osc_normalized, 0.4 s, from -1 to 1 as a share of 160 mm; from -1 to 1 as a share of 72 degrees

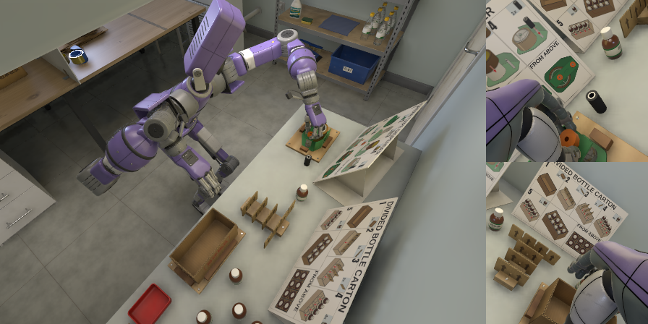R 409 -305 238, 0 0 -100, 100 0 0, 96, tips 15 -12 123, 21 106 124, 4 106 125, -13 107 122. L 548 195 93, -1 0 -100, -91 43 1, 18, tips 15 -31 123, 23 -63 125, 6 -64 124, -10 -41 57. Base. Camera 794 -569 935, -38 46 -81, 80 60 -3

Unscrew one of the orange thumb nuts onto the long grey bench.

[0.000, 0.000, 0.000, 0.000, 0.000, 0.000, -1.00, 0.000, 0.000, 0.000, 0.000, 0.000, 0.000, 0.000, 0.000, 0.000, 0.000, 0.000, 0.000, 0.002, 0.001, 0.001, 0.002, 0.005, 0.670, 0.93, 0.000, 0.000, 0.000, 0.000, 0.000, 0.000, 0.000, 0.000, 0.000, 0.000, -0.017, -0.009, 0.000, 0.000, 0.000]
